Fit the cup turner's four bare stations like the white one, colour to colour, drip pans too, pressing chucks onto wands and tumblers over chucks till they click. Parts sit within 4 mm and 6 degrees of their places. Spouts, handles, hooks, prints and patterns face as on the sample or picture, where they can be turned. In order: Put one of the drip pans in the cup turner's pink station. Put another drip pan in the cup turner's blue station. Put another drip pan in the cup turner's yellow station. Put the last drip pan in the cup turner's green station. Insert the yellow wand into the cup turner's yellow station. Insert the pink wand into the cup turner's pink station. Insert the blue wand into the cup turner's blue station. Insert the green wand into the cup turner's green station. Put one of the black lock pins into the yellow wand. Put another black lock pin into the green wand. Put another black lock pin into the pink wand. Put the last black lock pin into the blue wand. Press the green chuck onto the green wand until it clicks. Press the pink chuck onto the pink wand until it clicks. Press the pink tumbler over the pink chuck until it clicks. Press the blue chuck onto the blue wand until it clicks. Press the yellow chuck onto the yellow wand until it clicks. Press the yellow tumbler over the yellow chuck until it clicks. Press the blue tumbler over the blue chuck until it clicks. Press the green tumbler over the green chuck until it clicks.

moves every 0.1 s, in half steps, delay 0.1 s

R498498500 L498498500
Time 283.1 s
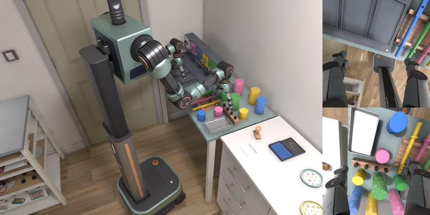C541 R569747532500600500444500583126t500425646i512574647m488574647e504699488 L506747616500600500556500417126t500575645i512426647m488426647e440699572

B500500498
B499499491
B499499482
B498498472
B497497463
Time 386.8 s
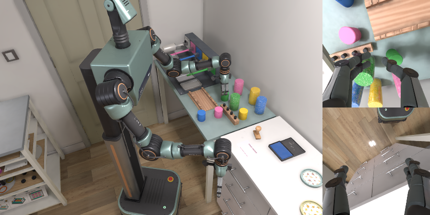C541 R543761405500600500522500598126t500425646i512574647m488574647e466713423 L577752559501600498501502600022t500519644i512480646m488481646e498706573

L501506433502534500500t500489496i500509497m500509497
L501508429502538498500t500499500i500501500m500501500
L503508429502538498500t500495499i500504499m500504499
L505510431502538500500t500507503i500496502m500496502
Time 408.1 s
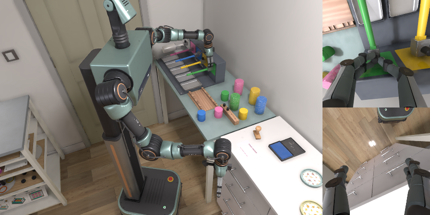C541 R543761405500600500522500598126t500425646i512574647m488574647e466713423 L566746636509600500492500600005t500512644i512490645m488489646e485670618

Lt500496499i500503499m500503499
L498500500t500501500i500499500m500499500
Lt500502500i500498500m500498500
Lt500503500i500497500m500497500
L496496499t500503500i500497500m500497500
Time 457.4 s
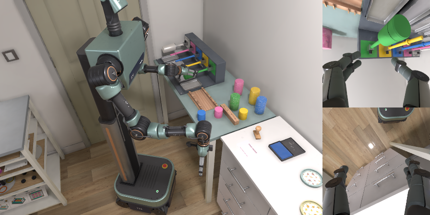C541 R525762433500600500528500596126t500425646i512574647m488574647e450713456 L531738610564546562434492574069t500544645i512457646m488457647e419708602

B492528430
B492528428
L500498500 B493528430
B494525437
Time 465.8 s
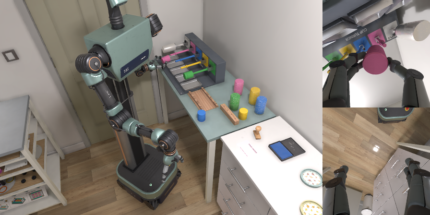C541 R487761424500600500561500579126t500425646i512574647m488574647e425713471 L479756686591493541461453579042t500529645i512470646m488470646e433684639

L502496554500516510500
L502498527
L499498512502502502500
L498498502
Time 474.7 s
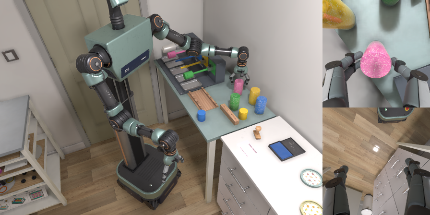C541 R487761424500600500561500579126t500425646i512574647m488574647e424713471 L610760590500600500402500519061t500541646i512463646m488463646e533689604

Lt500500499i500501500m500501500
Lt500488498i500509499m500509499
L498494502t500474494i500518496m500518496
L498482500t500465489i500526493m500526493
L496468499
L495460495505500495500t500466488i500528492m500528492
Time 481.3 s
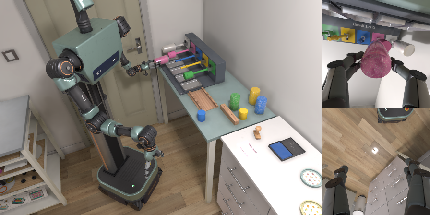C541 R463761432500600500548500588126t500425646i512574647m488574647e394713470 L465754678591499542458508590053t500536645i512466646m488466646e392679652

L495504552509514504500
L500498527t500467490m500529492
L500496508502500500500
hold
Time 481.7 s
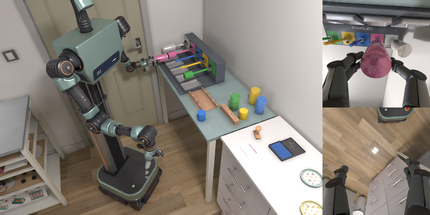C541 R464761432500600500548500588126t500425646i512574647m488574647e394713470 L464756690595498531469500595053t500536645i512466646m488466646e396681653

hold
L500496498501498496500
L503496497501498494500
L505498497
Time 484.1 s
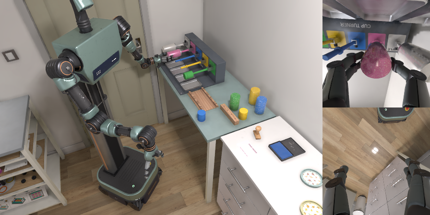C541 R463761432500600500548500588126t500425646i512574647m488574647e394713470 L493755700594496533467500595053t500536645i512466646m488466646e414686654

hold
hold
hold
L500496502
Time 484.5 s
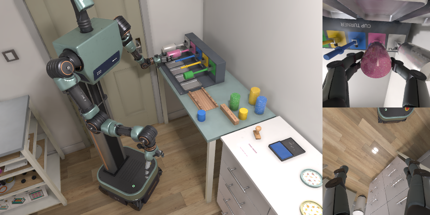C541 R464761432500600500548500588126t500425646i512574647m488574647e394713470 L493755699594496533467500594053t500536645i512466646m488466647e413686654

L503496503
L504498501
L500500500
L500500500
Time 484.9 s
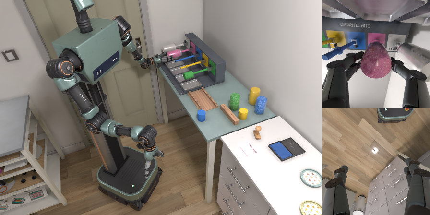C541 R463761432500600500548500588126t500425646i512574647m488574647e394713470 L493755700594496533467500594053t500536645i512466646m488466647e414686654

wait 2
L498500500t500482496i500514497m500515497
L496500499t500499500i500501500m500501500
Lt500501500i500499500m500499500
Lt500502500i500497500m500497500
Lt500503500i500496500m500497500
L494498499t500506500i500493500m500493500
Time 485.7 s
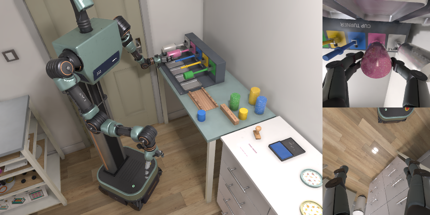C541 R463761432500600500548500588126t500425646i512574647m488574647e394713470 L493755700594495533467500595058t500539645i512464646m488463647e414687654

L479498493
L462498486t500503500m500496500
L448498476
L447498464499498504500
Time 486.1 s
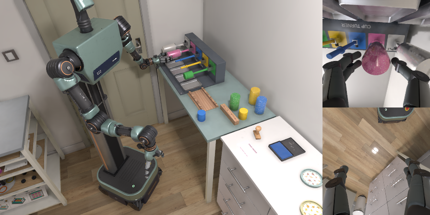C541 R464761432500600500548500588126t500425646i512574647m488574647e394713470 L489756699594496533467500594069t500544645i512458646m488457647e411686654

L463500443494494511500
L486500423490490516500
L505502405490490518500
L517500393487488520500
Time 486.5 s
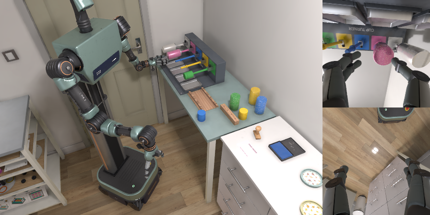C541 R463761432500600500548500588126t500425646i512574647m488574647e394713470 L482756688593504537463502593070t500544645i512457646m488457647e404679657

L527498387487488522500
L531498386487490524500
L532496384487490524500
L534494385485490523500
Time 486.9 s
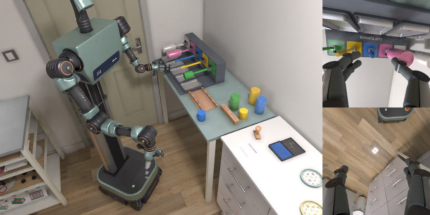C541 R464761432500600500548500588126t500425646i512574647m488574647e394713470 L487757665587521544454503589070t500544645i512457646m488457647e402675659

L533492388485490523500
L533492388485490523500
L535490389484492525500
L536488391482492525500
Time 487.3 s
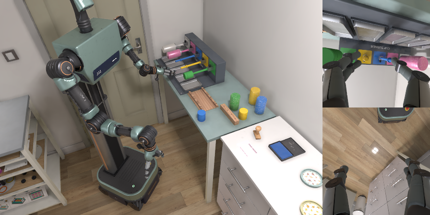C541 R464761432500600500548500588126t500425646i512574647m488574647e394713470 L494756641578541547447505584070t500544645i512457646m488457647e402682654

L540488392480494524500
L542490393480492526500
L542492393480494526500
L542494393478494526500
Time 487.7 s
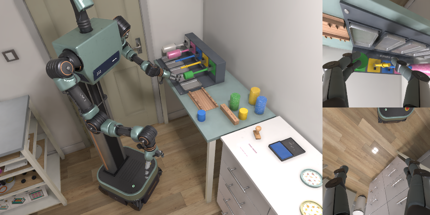C541 R464761432500600500548500588126t500425646i512574647m488574647e394713470 L502755619566560545441506580070t500544645i512457646m488457647e406697642

L542494393476496525500
L544494393478496526500
L543498397478496524500
L544498395478494524500
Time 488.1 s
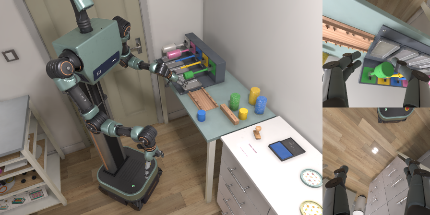C541 R464761432500600500548500588126t500425646i512574647m488574647e394713470 L511754596552578536436507577070t500544645i512457646m488457647e416712621

L543500397480494524500
L544498395480494524500
L542500395480494524500
L542500395481494522500
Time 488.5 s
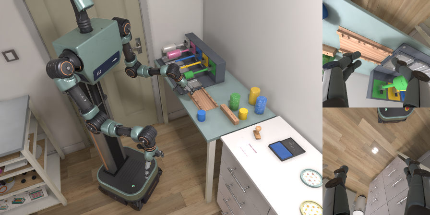C541 R464761432500600500548500588126t500425646i512574647m488574647e394713470 L521755573535590525432506573070t500544645i512457646m488457647e432718598

L541504396481494522500
L543506399481494522500
L543510399480494524500
L539518408480494524500
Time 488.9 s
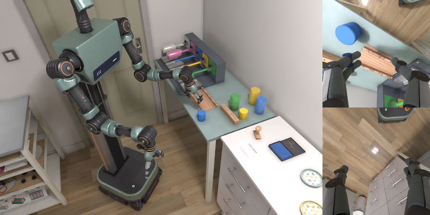C541 R463761432500600500548500588126t500425646i512574647m488574647e394713470 L530756550518597514428504569070t500544645i512457646m488457647e450714579

L533522423481494522500
L522522447484494517500
L510516474490496510500
L502506490
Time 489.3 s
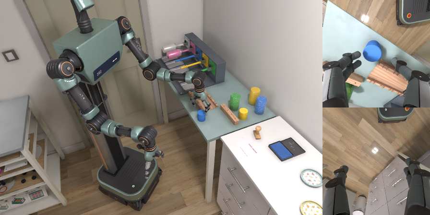C541 R464761432500600500548500588126t500425646i512574647m488574647e394713470 L537761534502600502425500566070t500544645i512457646m488457647e465705570

hold
hold
hold
hold
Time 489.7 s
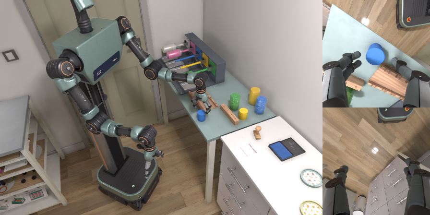C541 R463761432500600500548500588126t500425646i512574647m488574647e394713470 L537762532500600500424500565070t500544645i512457646m488457647e466704570

L499500504
L499500504
hold
L500498502
hold
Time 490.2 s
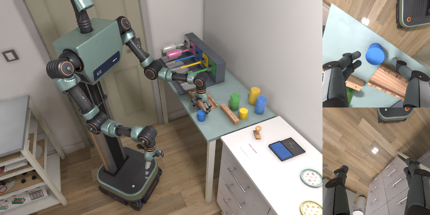C541 R463761432500600500548500588126t500425646i512574647m488574647e394713470 L537762533500600500424500565070t500544645i512457646m488457647e466704570

hold
L500520502t500494501i500505501m500505500
L499540504
L499546504t500495500i500505500m500505500
L500534502500500500500t500495500i500505500m500505500
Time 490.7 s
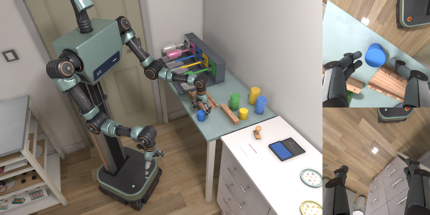C541 R463761432500600500548500588126t500425646i512574647m488574647e394713470 L537767533500600500424500565063t500540646i512460647m488460647e467704570

L498518502t500495500i500505500m500505500
Lt500495500i500505500m500505500
L498500502t500495500i500505500m500505500
Lt500495500i500505500m500505500
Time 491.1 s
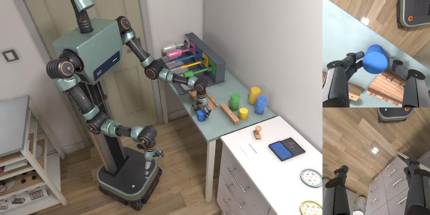C541 R464761432500600500548500588126t500425646i512574647m488574647e394713470 L538772533500600500424500565052t500534646i512466647m488466647e467704570

Lt500494500i500505500m500505500
Lt500499500i500501500m500501500
Lt500487497i500510498m500510498
L498494500t500475491i500520495m500519495
L498480500t500466485i500527491m500526491
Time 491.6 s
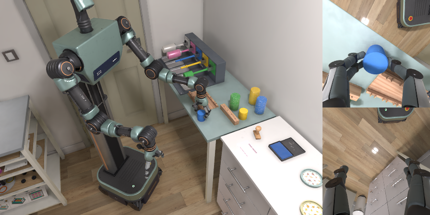C541 R463761432500600500548500588126t500425646i512574647m488574647e394713470 L538772533500600500424500565045t500531646i512469647m488469647e467704570

L495464503t500467486
L486454515506502493500t500467486i500528491m500527491
L476452534512506484500
L461456555516508475500
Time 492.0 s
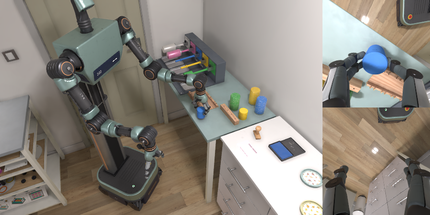C541 R464761432500600500548500588126t500425646i512574647m488574647e394713470 L536765535504600503425501566043t500529645i512469647m488470647e465705571

L450462577519508471500
L445474590519508471500
L445486599521508472500
L447494601521508472500
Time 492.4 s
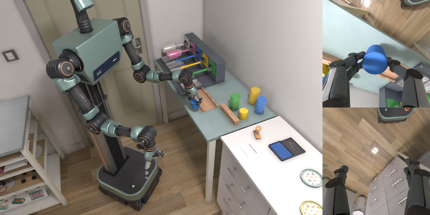C541 R463761432500600500548500588126t500425646i512574647m488574647e394713470 L527758551524596514430507571043t500529645i512469647m488470647e447715579

L447498599519508471500
L449500599519508471500
L449500599521506472500
L449500601521506472500
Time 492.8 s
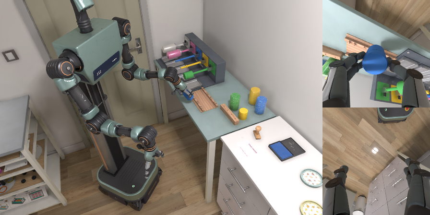C541 R463761432500600500548500588126t500425646i512574647m488574647e394713470 L517757573544586525436511576043t500529645i512469647m488470647e425719594

L451500602520506474500
L451500602520506474500
L451500602521506472500
L451500600521508472500
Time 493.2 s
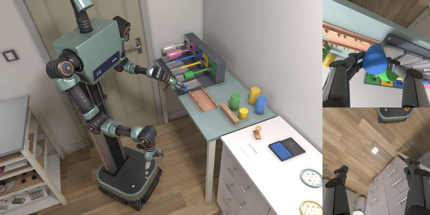C541 R463761432500600500548500588126t500425646i512574647m488574647e394713470 L507757594561572534442512580043t500529645i512469647m488470647e406713614

L453500602520508474500
L455500603520508474500
L458502605520508474500
L463500604518508473500
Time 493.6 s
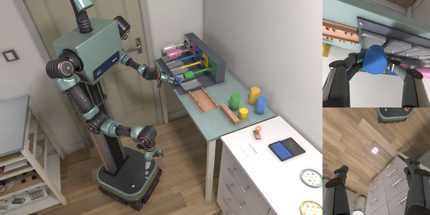C541 R463761432500600500548500588126t500425646i512574647m488574647e394713470 L498757616576553539449510586043t500529645i512469647m488470647e395698635

L466498607519508471500
L469498612519510471500
L472496610519510471500
L474496607519510471500
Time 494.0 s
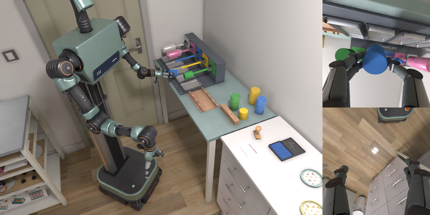C541 R464761432500600500548500588126t500425646i512574647m488574647e394713470 L492757638587532538458507590043t500529645i512469647m488470647e395684650

L476496609519510471500
L484494601519508471500
L492494590518508473500
L499494569513506478500
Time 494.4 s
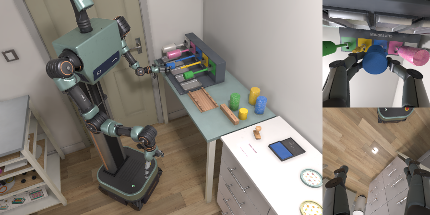C541 R463761432500600500548500588126t500425646i512574647m488574647e394713470 L488755660594508534465503594043t500529645i512469647m488470647e399680654

L504496546509504486500
L504498521506502493500
hold
L498496500
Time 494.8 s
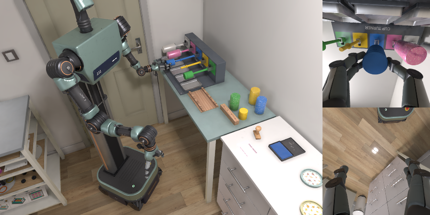C541 R464761432500600500548500588126t500425646i512574647m488574647e394713470 L489755669595498531469500595043t500529645i512469647m488470647e402683653

hold
L498498500
L503500503500498498500
L509500504
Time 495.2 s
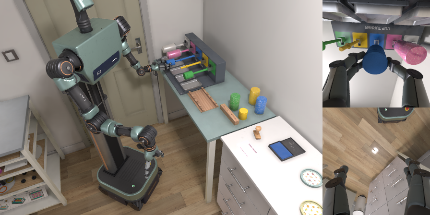C541 R463761432500600500548500588126t500425646i512574647m488574647e394713470 L489755669595498531469500595043t500529645i512469647m488470647e402683654

L515500505
L523498509
L540500515
L551500517
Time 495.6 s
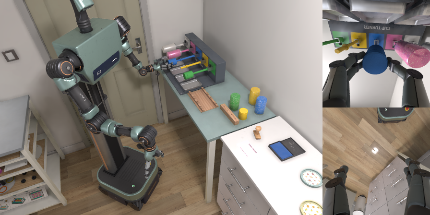C541 R464761432500600500548500588126t500425646i512574647m488574647e394713470 L493755671595497532468500595043t500529645i512469647m488470647e404684653

L549500517
L540498515
L538498514
L544498514
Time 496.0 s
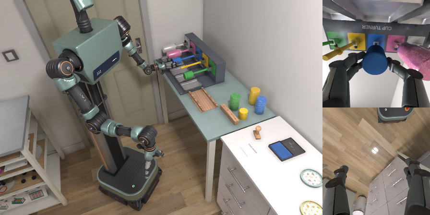C541 R463761432500600500548500588126t500425646i512574647m488574647e394713470 L502755674595497532468500595042t500529645i512469646m488470646e410686654

L544498514
L539500511
L520500502
L501498496
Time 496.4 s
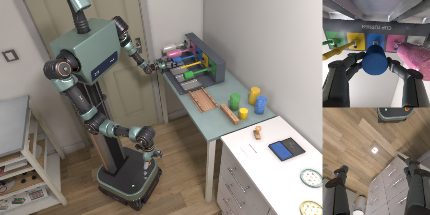C541 R462761431500600500548500588126t500425646i512574647m488574647e394713470 L502755674595498532468500595042t500528644i512469646m488470646e412686654

L493498494
L489498494
L489496494
hold
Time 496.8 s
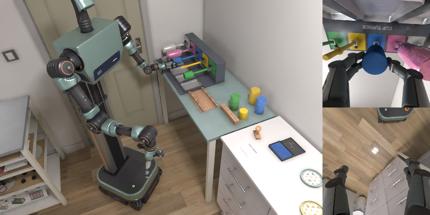C541 R464761432500600500548500588126t500425646i512574647m488574647e395713470 L502755673595498532468500595043t500528644i512468646m488469646e410685654

hold
hold
L496498501t500475492i500522495m500521495
L498498502t500491498i500508499m500507499
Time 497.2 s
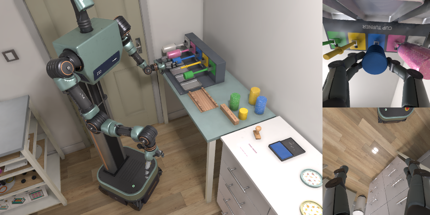C541 R464761432500600500548500588126t500425646i512574647m488574647e394713470 L501755673595498532468500595043t500528644i512468646m488469646e410685654

Lt500501500i500499500m500499500
Lt500502500i500498500m500498500
Lt500502500i500497500m500497500
L495498497t500503500i500496500m500496500
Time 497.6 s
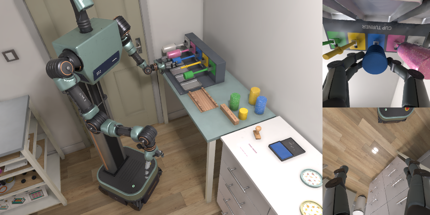C541 R463761432500600500548500588126t500425646i512574647m488574647e394713470 L501755674595498532468500595048t500531645i512466647m488467646e410685654

L479498491t500513500i500489500m500489500
L462498486t500512500i500492500m500492500
L447494478500496502500i500495500
L442486467499490504500t500503500m500498500
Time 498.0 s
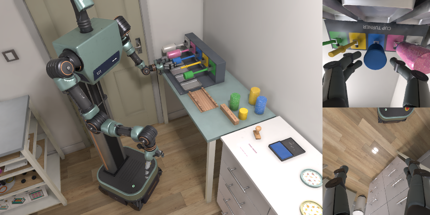C541 R464761432500600500548500588126t500425646i512574647m488574647e394713470 L496755672595498532468500595067t500542645i512458647m488459646e408685654

L447470453498480508500
L454456439497472514500
L462448430497468516500
L463444426498466518500
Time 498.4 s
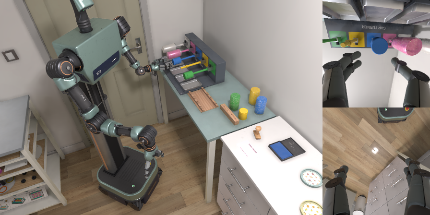C541 R463761432500600500548500588126t500425646i512574647m488574647e394713470 L486749661588506547453499588069t500544645i512457647m488458647e399679655

L466446429499466516500
L468450431499468516500
L475458445497474512500
L484468462498482508500
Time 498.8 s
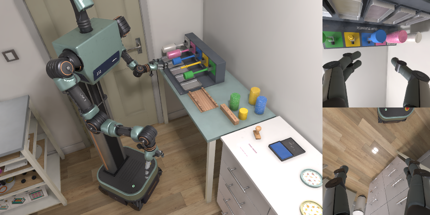C541 R464761432500600500548500588126t500425646i512574647m488574647e394713470 L479738647573517567434493574069t500544645i512457647m488458647e391679651

L492484482499490504500
L497494495
hold
hold
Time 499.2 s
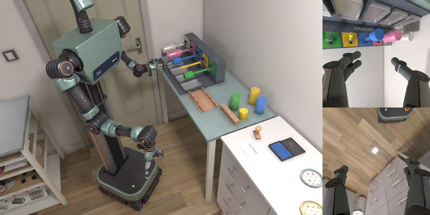C541 R464761432500600500548500588126t500425646i512574647m488574647e394713470 L477736644568520571429491570069t500544645i512457647m488458647e387682647

hold
B505499500
B514499500
B527498500
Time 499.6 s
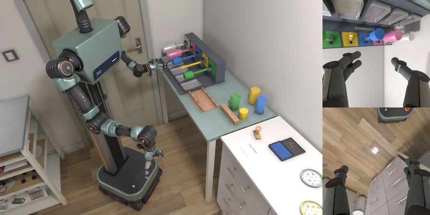C541 R464761432500600500548500588126t500425646i512574647m488574647e395713469 L478736643568519571429492570069t500544645i512457647m488458647e388682646

L505500495 B538497499
B548495499
B556494499
B561494500
